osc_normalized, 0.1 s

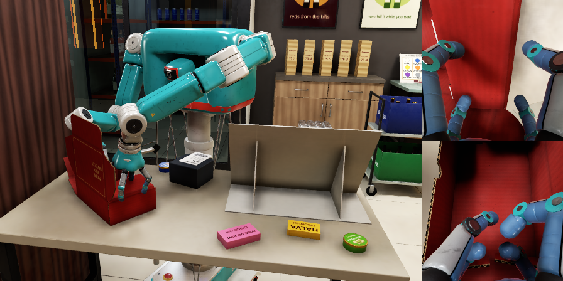R 485 -47 77, 20 70 -69, 55 -66 -51, 6, tips 0 0 123, 19 0 91, 0 19 91, -20 0 91. L 542 113 95, -6 -23 -97, -49 85 -17, 85, tips 0 50 123, 47 0 123, 0 -49 123, -49 0 123. Base. Camera 1193 794 535, -81 -50 -31, -53 85 1

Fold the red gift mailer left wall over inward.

[0.000, 0.000, 0.000, 0.000, 0.000, 0.000, 0.87, 0.000, 0.000, 0.000, 0.000, 0.000, 0.000, 0.000, 0.000, 0.000, 0.000, 0.000, 0.000, -0.003, 0.001, 0.002, 0.000, 0.000, 0.000, -0.35, 0.000, 0.000, 0.000, 0.000, 0.000, 0.000, 0.000, 0.000, 0.000, 0.000, 0.000, 0.000, 0.000, 0.000, 0.000]
